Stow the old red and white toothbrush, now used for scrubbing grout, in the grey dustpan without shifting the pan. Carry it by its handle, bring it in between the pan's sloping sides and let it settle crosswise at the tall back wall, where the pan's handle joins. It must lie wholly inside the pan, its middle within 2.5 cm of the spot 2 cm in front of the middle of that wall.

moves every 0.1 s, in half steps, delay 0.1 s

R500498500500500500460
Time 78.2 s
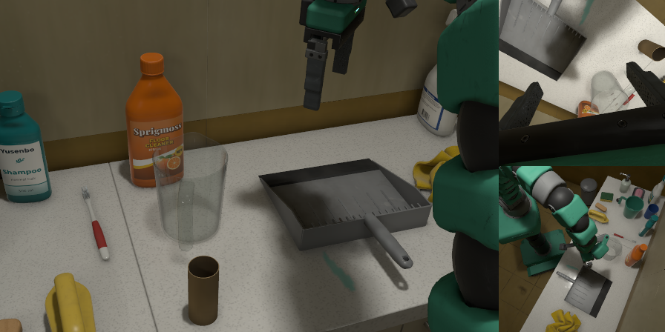C536 R529592427500600500457500410110e534502372

R487504498503504503460
R465518492506508506460
R440532483511514509466
R418542476515518513500
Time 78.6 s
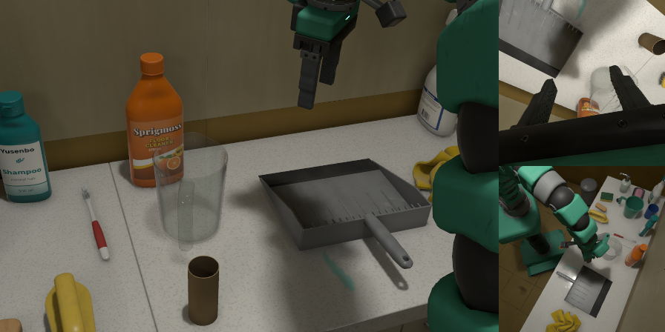C536 R524595427497600503453502412068e533502372

R410542475517522517500
R407542475517522517500
R404540475517522517500
R403536477517522517500
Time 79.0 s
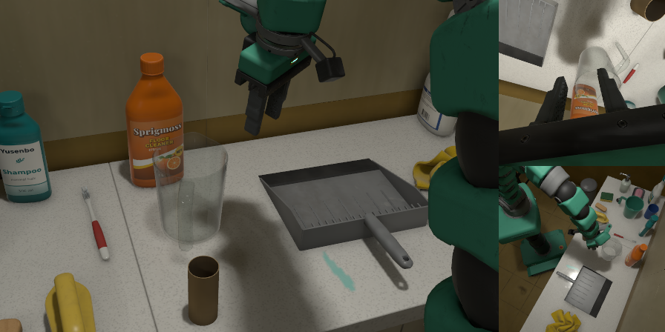C536 R505605422488598517440506420040e525504365

R406540477517522517500
R404540478517522517500
R406544480515520516500
R406544485517520517500
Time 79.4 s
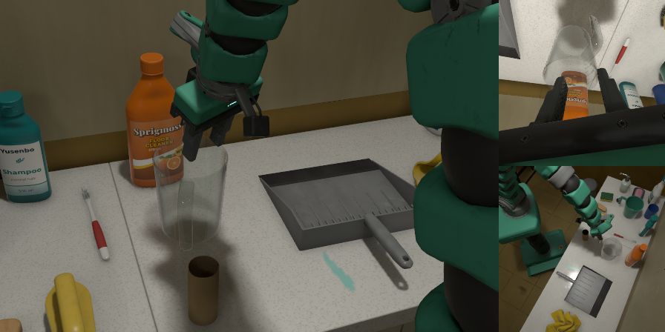C536 R485613418480593531427507432040e513508359

R407550487518522516500
R410552492518522516500
R415558498519522517500
R421564504518524519500
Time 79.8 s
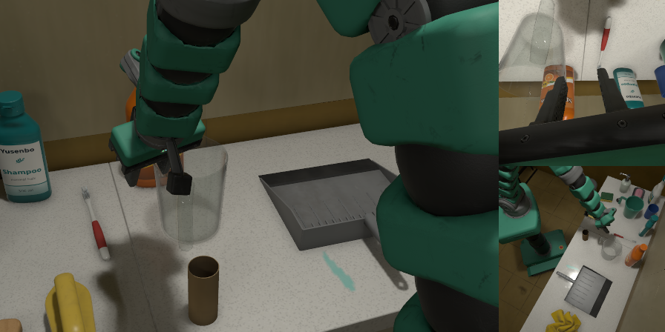C536 R465624416476586545417506445040e498517356

R428570511517522517500
R434574521518520516500e443588530
R450574526515516513500
R464568526510510507500
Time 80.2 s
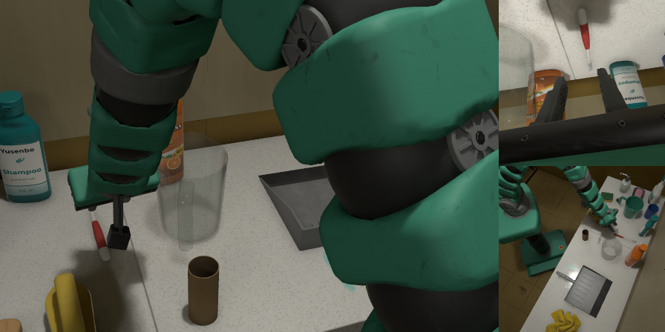C536 R450640419475577558409501459040e483533359

R478556524
R487540518
R494524511
hold
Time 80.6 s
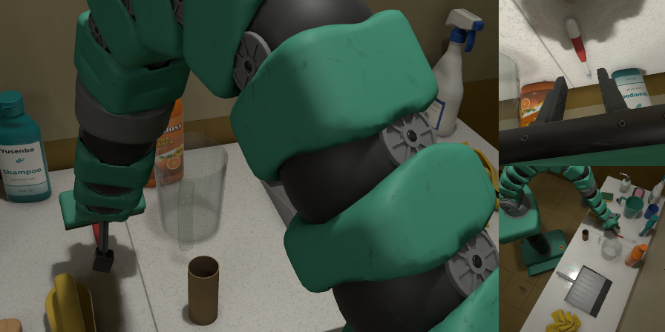C536 R446651424475575561408500462040e477546365

R500498500
hold
hold
hold
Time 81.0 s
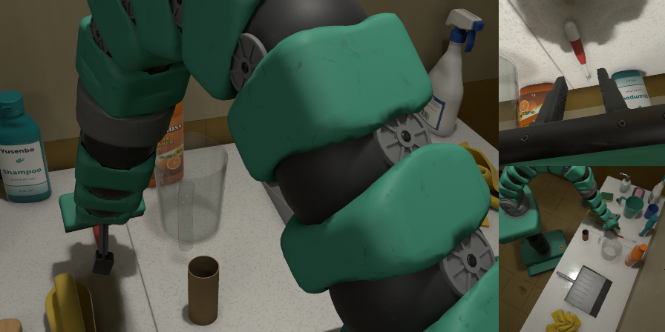C536 R446652424475575561408500462040e477547366

R501496501
R501494501
hold
hold
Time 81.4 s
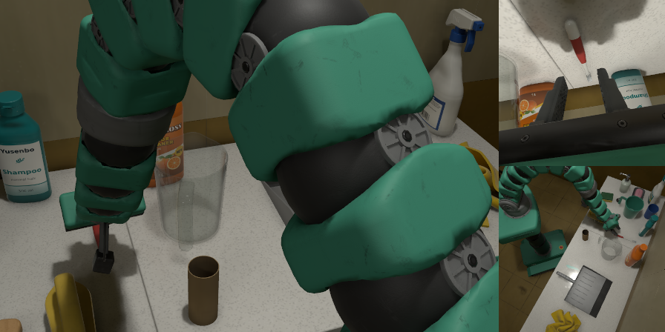C536 R446651425475575561408500462040e477547366

hold
R498518513
R494538525
R491546525
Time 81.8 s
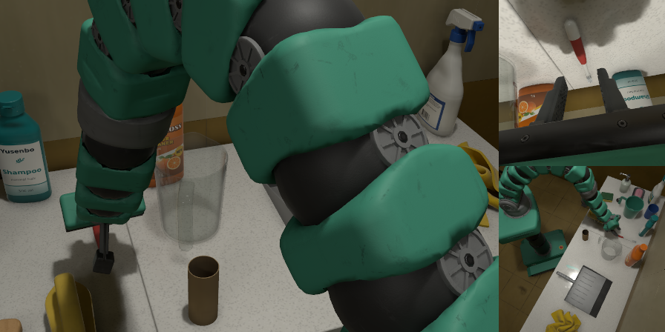C536 R445654427475575561408500462040e477548367

R491540517
R493528513
R494522511
R497514506
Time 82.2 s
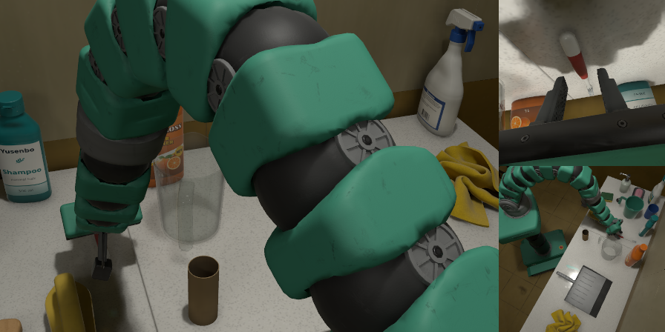C536 R443662431475575561408500462040e475557372

R500508503
hold
hold
hold
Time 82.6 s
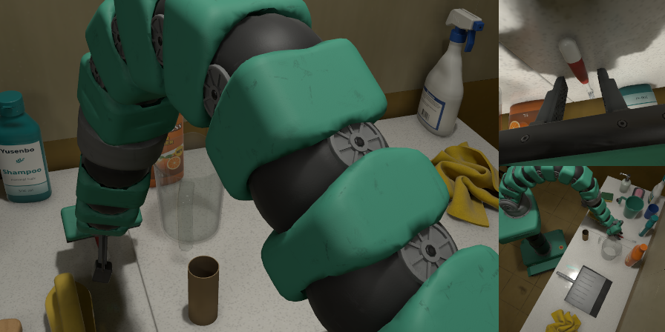C536 R443664431475575561408500462040e474559373

hold
R500498500
R500498500500500500460
hold
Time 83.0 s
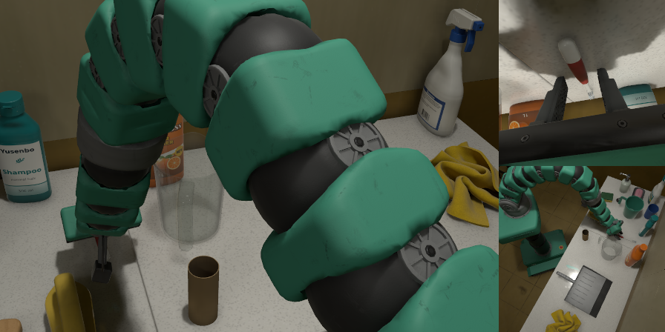C536 R442664432475575561408500462040e474559373

hold
hold
hold
hold
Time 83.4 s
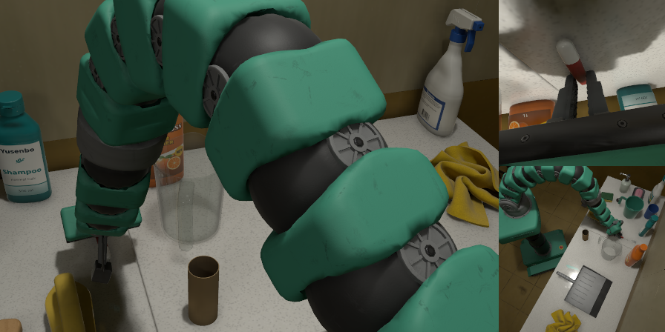C536 R443664431475575561408500462013e474559373

R503486497
R506466492
R512440483
R516414479
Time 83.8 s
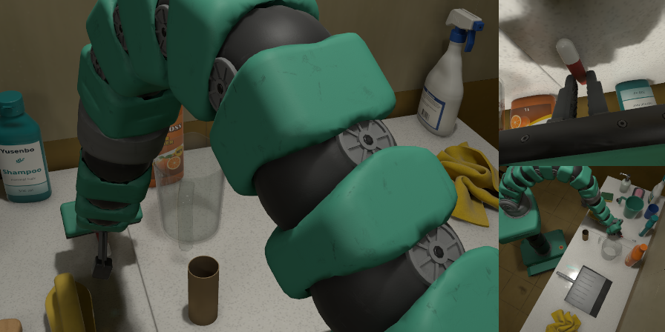C536 R443659430475575561408500462013e475556372

R523396478500504500500
R532396478499510499500
R536406485497514497500
R537422492497516497500
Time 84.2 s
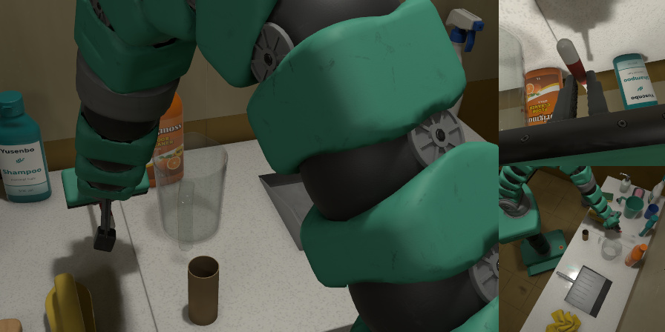C536 R449639425477575562406500465013e479539363

R537436495497516497500
R537442498499516496500
R538446499499518496500
R542454501499518496500
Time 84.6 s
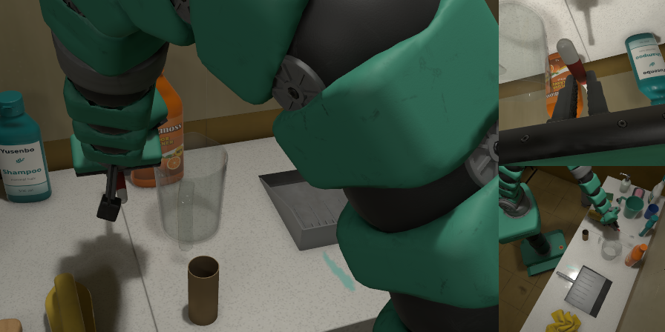C536 R456626424486576563403502476013e476529349

R544458502500518497500
R552456505500522497500
R573456510499528496500e498516460
R599460516497534494500e513506485
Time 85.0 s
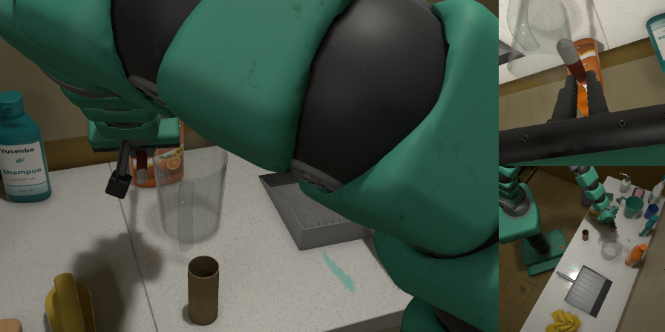C536 R467618424497576564401504490013e472530336

R614470521497538494500e520502512
R615484525496538493500e522508529
R613498531497538494500e525510543
R612508533499536493500e529510556
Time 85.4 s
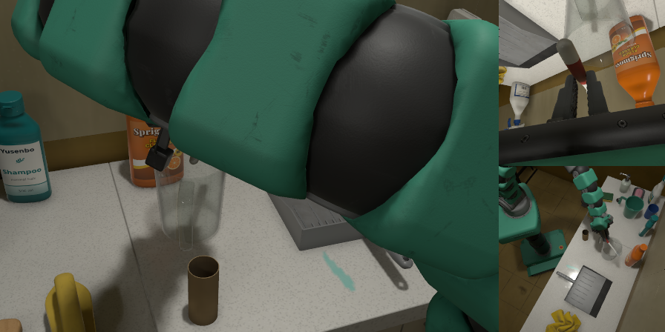C536 R490613429517578561402508517013e475531336

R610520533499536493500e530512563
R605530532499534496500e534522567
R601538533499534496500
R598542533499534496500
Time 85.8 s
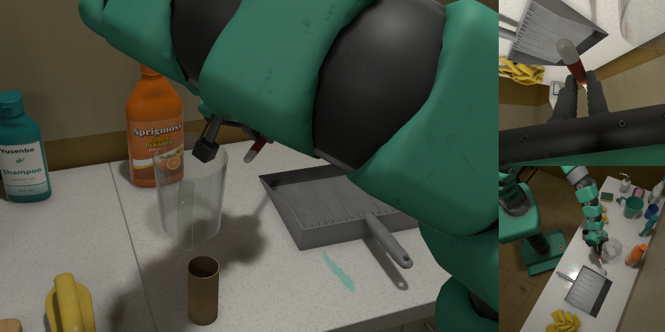C536 R513618436535578552410513541013e482534350

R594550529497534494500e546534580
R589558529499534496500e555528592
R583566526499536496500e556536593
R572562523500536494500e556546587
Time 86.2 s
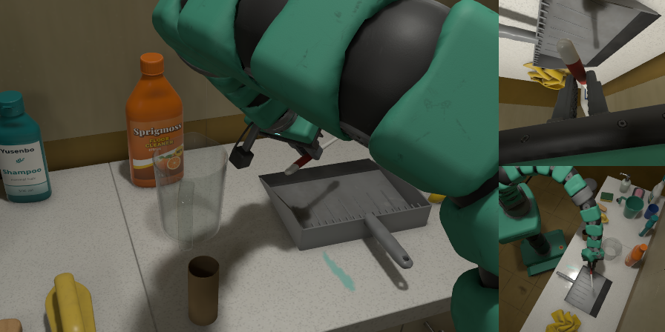C536 R532630443551576540425518563013e492542366

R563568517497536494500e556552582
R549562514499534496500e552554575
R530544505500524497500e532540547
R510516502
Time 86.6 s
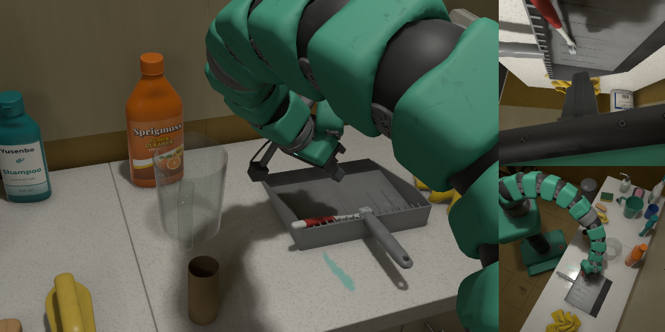C536 R545644446563574524444521580000e504553384

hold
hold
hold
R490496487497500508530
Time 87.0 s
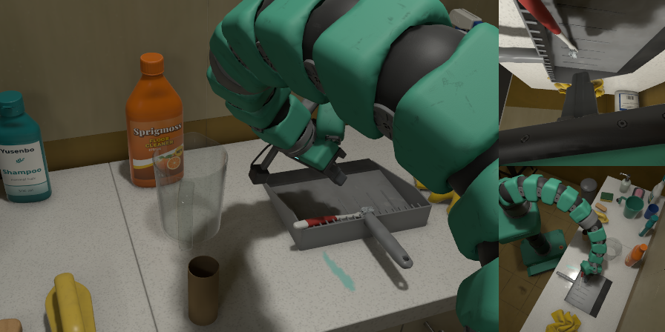C536 R545645446563574523445521581000e505555386

R482494473494502520500
R474492464492504527500
R468492458491504531500
R464496454489504532500
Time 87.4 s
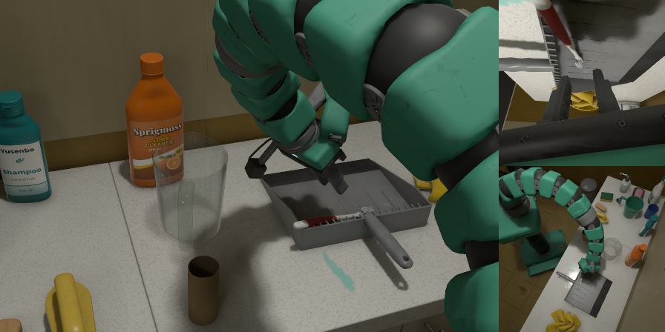C536 R541644440552583519444516581030e505549385

R464494457489502532500
R470500460489502529500
R472504465491502528500
R479508470491504522500
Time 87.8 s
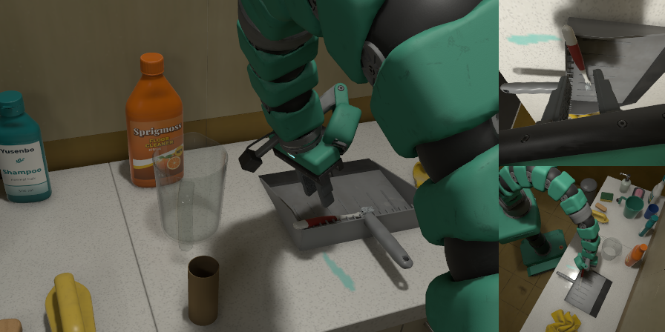C536 R534644431532594513442508581030e509538384

R484506477494502517500
R489504488
hold
hold
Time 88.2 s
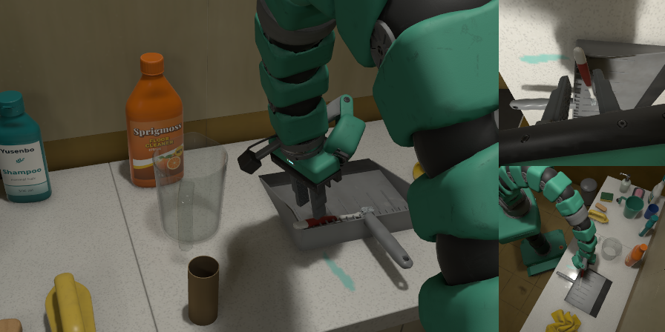C536 R530646427522597510442505582030e514535384

hold
R499512499498500507500
R496524496498502516500
R496528496498502516500
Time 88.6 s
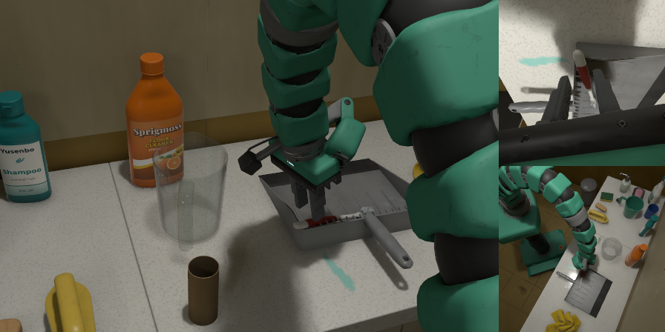C536 R530648427519598509442504582030e516535385

R497522494498500513500
R499516499498500507500
R501508499
hold
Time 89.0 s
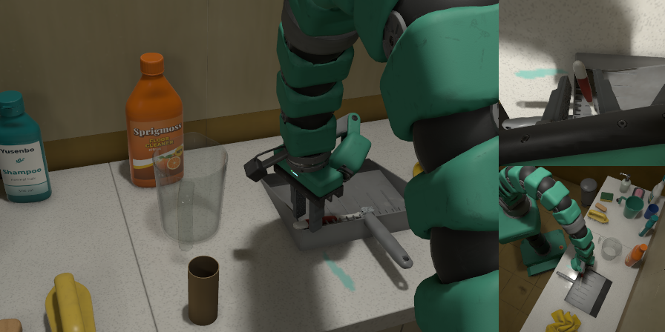C536 R530653427512599508443500582030e522537388

hold
R500498500
hold
hold
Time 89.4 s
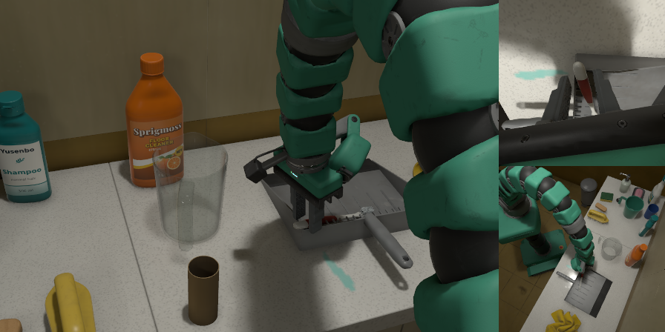C536 R529653427512599508443500582030e522538388

hold
R501498499500500500470
hold
hold
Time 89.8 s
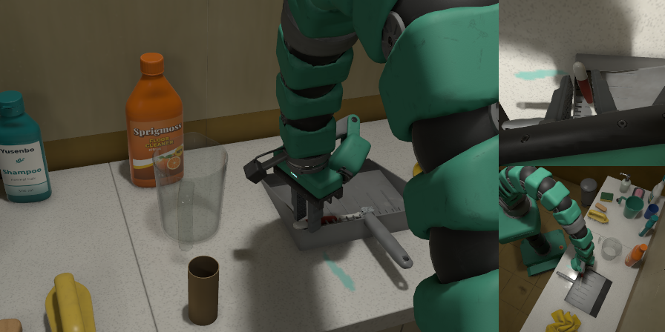C536 R530653427512599508443500582014e522538388

hold
R500492503
R501484507499502496500
R507478513497506489500
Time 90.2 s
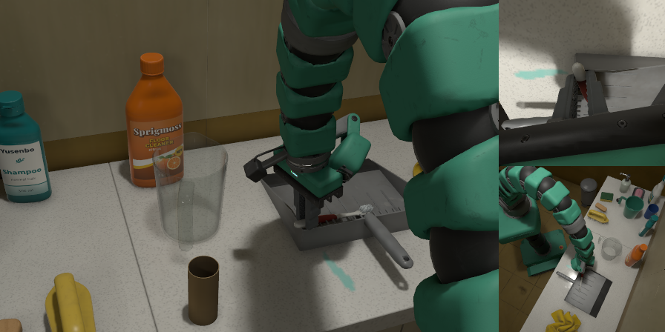C536 R530652427512599508443500582013e522538388

R512478519496512484500
R521486530496514479500
R530498535495518472500
R532508533495518472500
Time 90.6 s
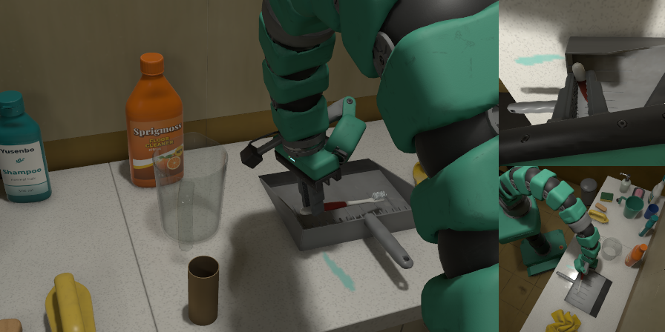C536 R533649432526597503451511587013e517539390

R529520525495516474500
R522524517498512480500
R515526513499510484500
R511518506499508490500
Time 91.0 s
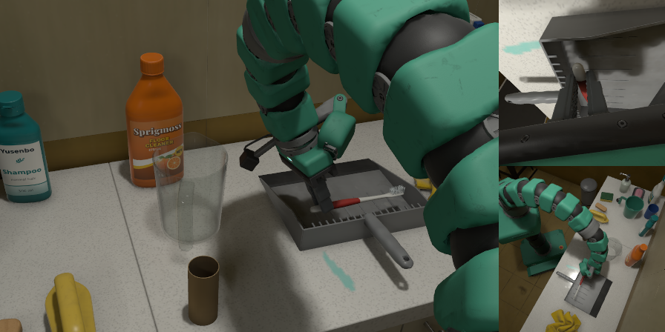C536 R538653437542591495464521591013e515551396

hold
hold
hold
hold
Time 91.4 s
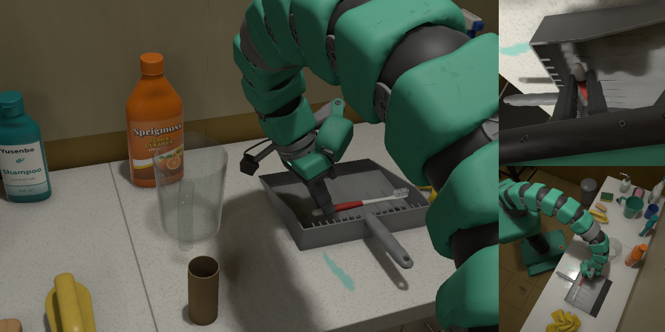C536 R539655438545589494467522592013e515555398

hold
hold
R500500497
hold
hold
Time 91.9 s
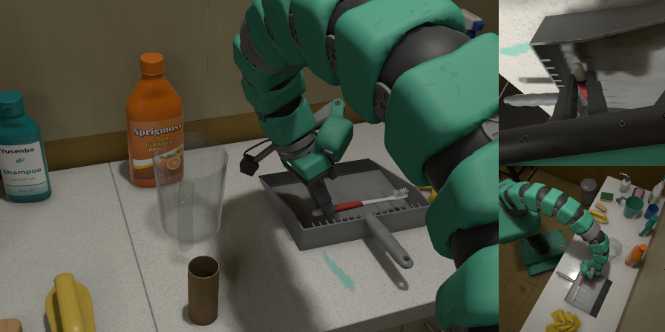C536 R539655438545589494467523592013e515555398

hold
R502514496499502501500
R503530494500506503500
R503532494500506503500
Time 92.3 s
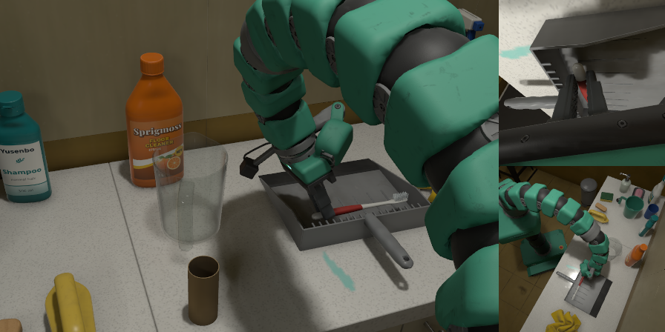C536 R539657437544589493468523592013e515556398

R502522496500504503500
R500514500
R500508500
hold
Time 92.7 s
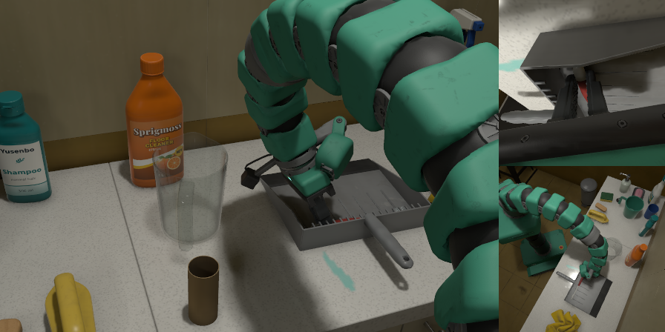C536 R539663437543590491470523593013e517560400

hold
hold
R500498500500500500510
R500498500500500500509
hold
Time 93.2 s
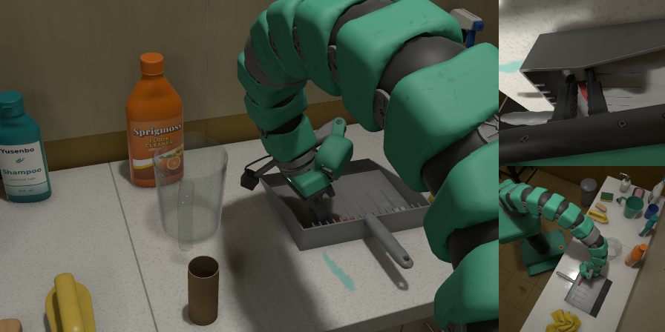C536 R539663436543590492470523593013e517560400

hold
R501488501
R501472504
R503450509
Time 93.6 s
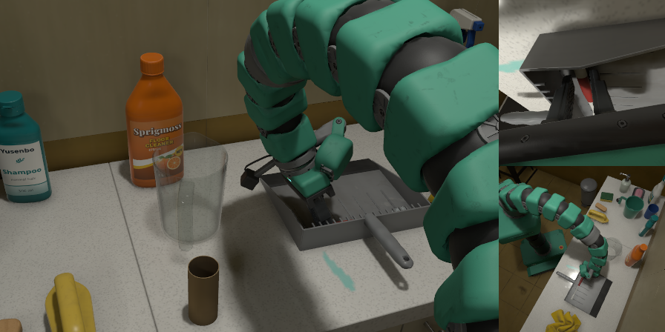C536 R539662437543590492470523593022e517560400

R504426510
R505412511
R505408509
R504416507
